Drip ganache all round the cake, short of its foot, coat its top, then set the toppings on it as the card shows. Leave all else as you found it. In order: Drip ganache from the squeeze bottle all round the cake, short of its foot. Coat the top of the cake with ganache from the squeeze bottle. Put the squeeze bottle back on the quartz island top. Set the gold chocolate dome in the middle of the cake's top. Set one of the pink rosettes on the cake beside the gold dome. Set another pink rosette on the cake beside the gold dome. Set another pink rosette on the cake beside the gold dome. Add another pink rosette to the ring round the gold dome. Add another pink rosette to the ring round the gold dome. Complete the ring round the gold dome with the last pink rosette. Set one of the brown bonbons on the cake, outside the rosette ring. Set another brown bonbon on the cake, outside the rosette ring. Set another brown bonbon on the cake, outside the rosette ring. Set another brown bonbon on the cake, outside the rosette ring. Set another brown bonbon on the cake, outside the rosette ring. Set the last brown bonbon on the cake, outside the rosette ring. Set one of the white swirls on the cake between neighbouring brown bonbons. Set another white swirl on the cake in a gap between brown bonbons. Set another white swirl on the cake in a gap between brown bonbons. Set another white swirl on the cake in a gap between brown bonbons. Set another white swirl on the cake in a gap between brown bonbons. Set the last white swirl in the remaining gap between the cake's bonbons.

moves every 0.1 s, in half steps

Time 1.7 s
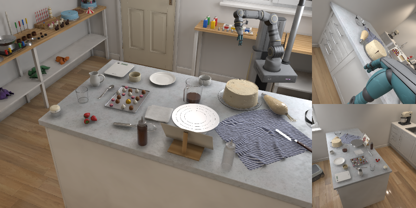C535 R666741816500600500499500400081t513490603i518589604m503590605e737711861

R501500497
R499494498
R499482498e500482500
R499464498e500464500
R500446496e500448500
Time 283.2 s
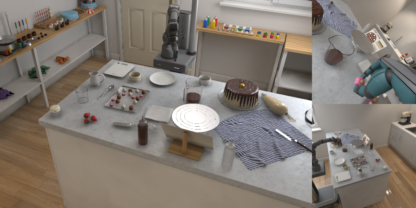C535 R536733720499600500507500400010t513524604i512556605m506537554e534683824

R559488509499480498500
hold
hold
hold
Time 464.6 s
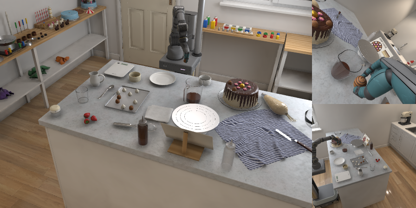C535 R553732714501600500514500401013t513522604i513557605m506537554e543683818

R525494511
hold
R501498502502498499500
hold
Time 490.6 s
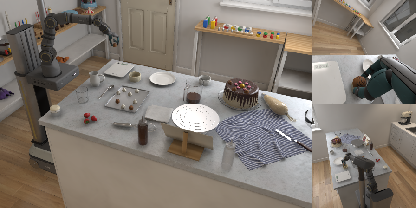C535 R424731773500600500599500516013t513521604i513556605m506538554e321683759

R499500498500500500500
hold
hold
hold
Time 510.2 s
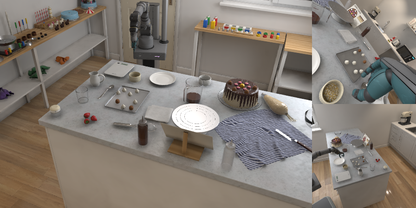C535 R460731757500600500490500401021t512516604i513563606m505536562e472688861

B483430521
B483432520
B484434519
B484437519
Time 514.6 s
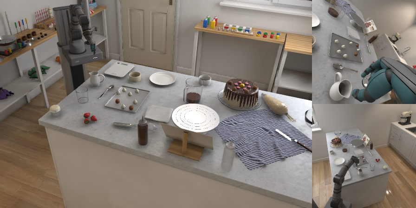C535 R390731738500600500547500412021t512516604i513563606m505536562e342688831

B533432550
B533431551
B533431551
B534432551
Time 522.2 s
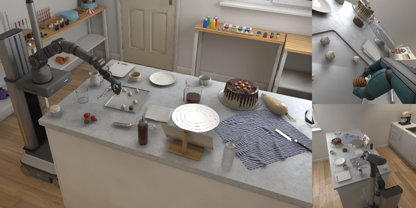C535 R436769675500600500593500462013t513521605i513556605m505537555e341707715

R471396587500478500500
R469408602500476500500
R467418609501474502500
R465426614501472502500
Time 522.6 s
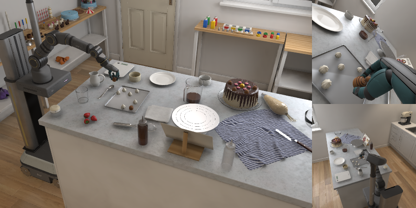C535 R432754690501600500596499474013t513521605i513556605m505537555e332697721

R464432617501470502500
R462438620500470500500
R463442624500470500500
R462448626500470500500
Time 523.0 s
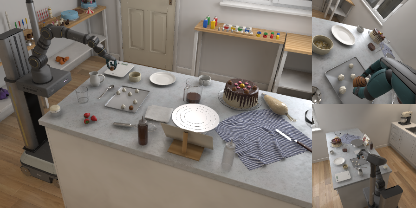C535 R426744709500600500599500489013t513521605i513556605m505537555e323689727

R462452626501472502500
R460456627501472502500
R460458627501474502500
R461462625500476500500
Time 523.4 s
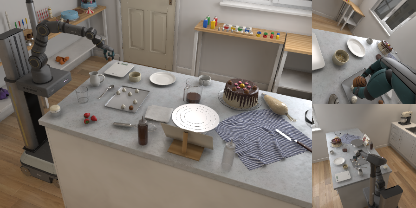C535 R420736729500600500600500505013t513521605i513556605m505537555e316685732

R463466619500480500500
R469472603500484500500
R475480581503490501500
R483486551
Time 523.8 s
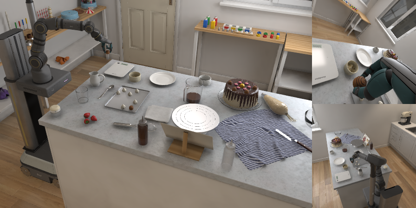C535 R415732746500600500599500514013t513521605i513556605m505537555e311683735

R492494526
hold
R500498500500498500500
hold
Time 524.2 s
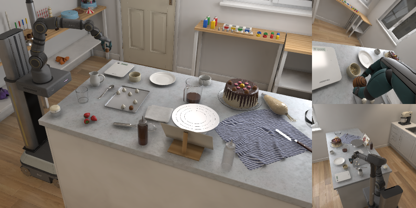C535 R414731749500600500599500515013t513521605i513556605m505537555e310683736

hold
hold
R499500498
hold
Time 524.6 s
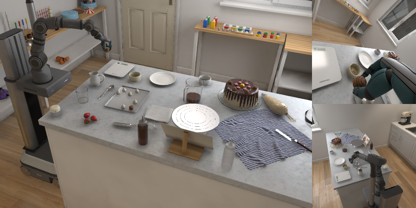C535 R414731749500600500599500516013t513521605i513556605m505537555e310683735

B500501499
B498505497
B497510494
B495515491
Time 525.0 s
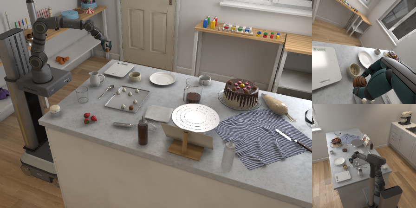C535 R414731750500600500599500515013t513521605i513556605m505537555e310683737

B493521488
B491526484
B490531481
B488536478
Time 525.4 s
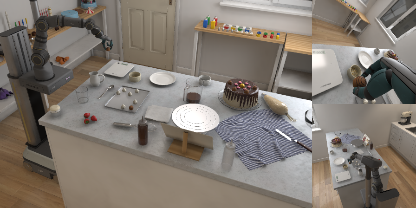C535 R415731755500600500599500510013t513521605i513556605m505537555e311683747

B487541476
B486545473
B485549470
B483553468
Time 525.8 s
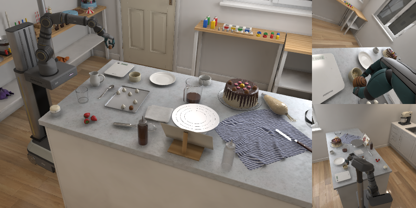C535 R418731764500600500600500503013t513521605i513556605m505537555e313683764

B482557466
B482560464
B481563462
B480565461
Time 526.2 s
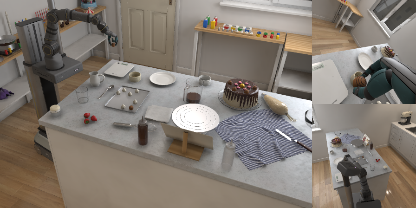C535 R423731775500600500600500492013t513521605i513556605m505537555e319683786

B479568459
Rt501507498 B479570458
B479571457
B479572457
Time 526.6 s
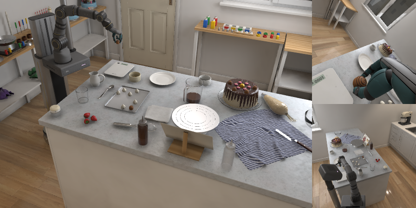C535 R430731788500600500598500480013t513521604i513556605m505537555e328683811

B478573456
B478573456
B478573456
B479572457
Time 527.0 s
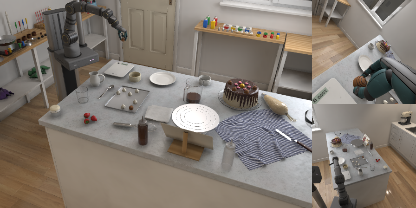C535 R439731800500600500594500467013t513521604i513556606m505537555e341683836

B479571457
B479570458
B479568459
B480566461
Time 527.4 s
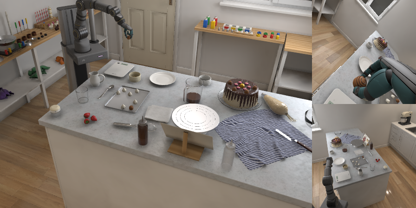C535 R449731810500600500590500456013t513521604i513556606m505537555e356683859

B481563462
B482560464
B482557466
B483553468
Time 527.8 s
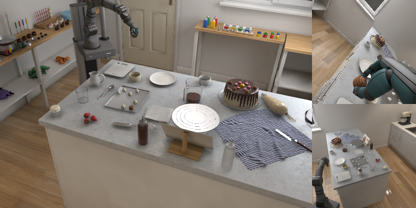C535 R459731818500600500584500446013t513521604i513556606m505537555e372683876

B485549470
B486545472
B487541475
Rt501506499 B488536478
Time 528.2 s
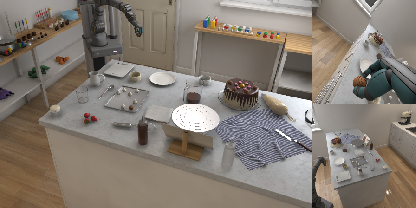C535 R467731823500600500579500439013t513521604i513556606m505537555e385683888

B490531481
B492526484
B493521487
B495516491
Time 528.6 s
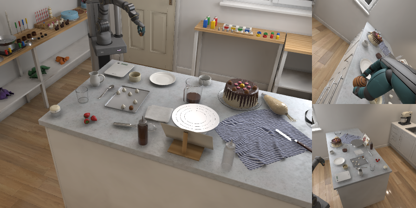C535 R472731826500600500576500435013t513521604i513556605m505537555e393683895

B496511494
hold
hold
hold
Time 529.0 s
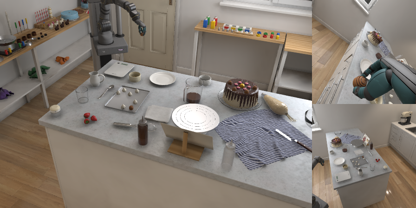C535 R473731827500600500576500435013t513521604i513556605m505537555e395683897

hold
hold
hold
hold
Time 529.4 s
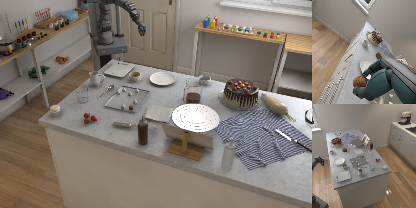C535 R473731827500600500576500435013t513521604i513556605m505537555e395683897

hold
B501503499
B502507497
B504512495
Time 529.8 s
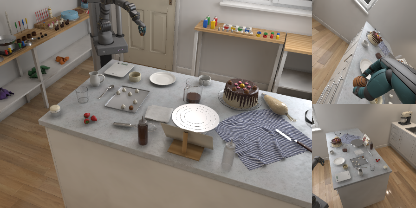C535 R473731826500600500575500434013t513521604i513556605m505537555e396683897

B506516494
B507520492
B508525490
B510529489
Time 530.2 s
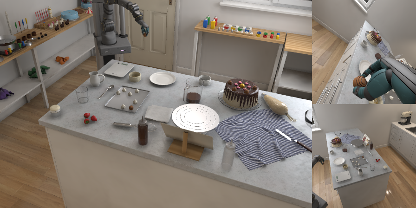C535 R480731824500600500574500433013t513521604i513556605m505537555e405683896

B511533488
B513537486
B514541484
B516544482
